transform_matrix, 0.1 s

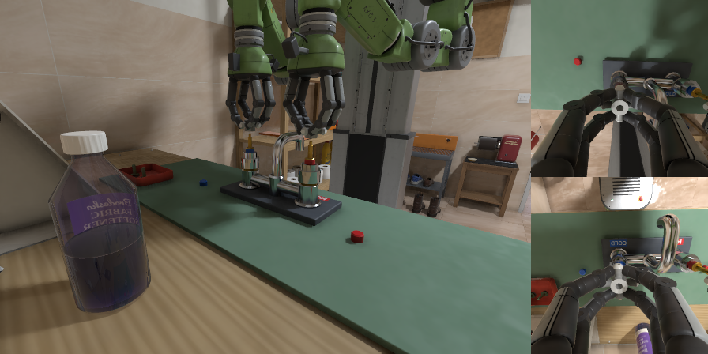R 488 -74 175, 0 0 -100, 1 100 0, 7, tips 18 -13 145, 18 11 145, -18 11 146, -18 -11 146. L 489 84 175, 0 0 -100, 0 -100 0, 7, tips 19 11 146, 18 -11 146, -18 -11 146, -18 13 146. Base. Camera 911 328 228, -73 -62 -30, -65 76 0
right matrix: -1.000 0.010 0.000 0.488 0.010 1.000 0.000 -0.074 0.000 0.000 -1.000 0.175; gripper: 0.007; thumb: 0.018 -0.013 0.145; index: 0.018 0.011 0.145; middle: -0.018 0.011 0.146; ring: -0.018 -0.011 0.146
left matrix: 1.000 -0.004 0.000 0.489 -0.004 -1.000 0.001 0.084 0.000 -0.001 -1.000 0.175; gripper: 0.007; thumb: 0.019 0.011 0.146; index: 0.018 -0.011 0.146; middle: -0.018 -0.011 0.146; ring: -0.018 0.013 0.146
base: 0.000 0.000 0.000

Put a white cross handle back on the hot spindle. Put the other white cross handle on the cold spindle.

right matrix: -1.000 0.010 0.001 0.487 0.010 1.000 0.000 -0.075 -0.001 0.000 -1.000 0.174; gripper: 0.000; thumb: 0.018 0.002 0.138; index: 0.018 -0.011 0.134; middle: -0.018 -0.012 0.134; ring: -0.018 0.013 0.134
left matrix: 1.000 -0.004 0.001 0.488 -0.004 -1.000 0.001 0.084 0.001 -0.001 -1.000 0.173; gripper: 0.000; thumb: 0.019 -0.006 0.138; index: 0.018 0.013 0.133; middle: -0.018 0.013 0.134; ring: -0.018 -0.011 0.134
